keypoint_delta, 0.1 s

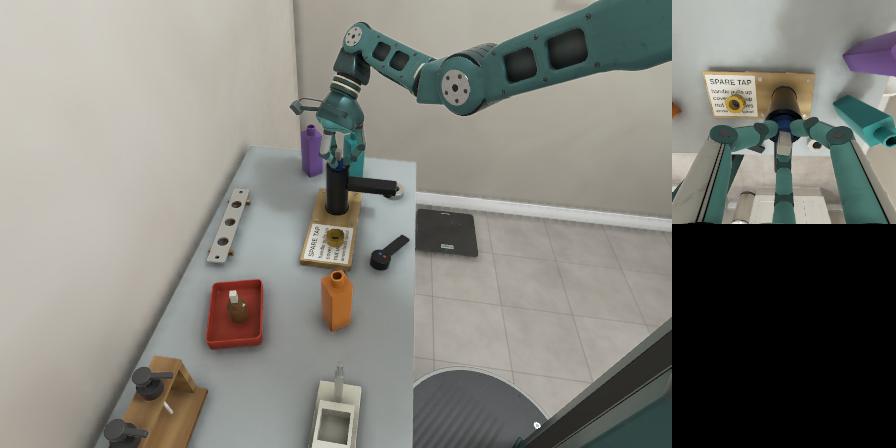R 14 541 726, -1 100 0, 60 1 80, 16, tips 0 -17 150, 15 8 151, -14 8 150. Base. Camera 713, 1 72 69, 100 -1 0

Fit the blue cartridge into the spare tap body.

R500503500496500495504500505t501529480i465476467m532480474
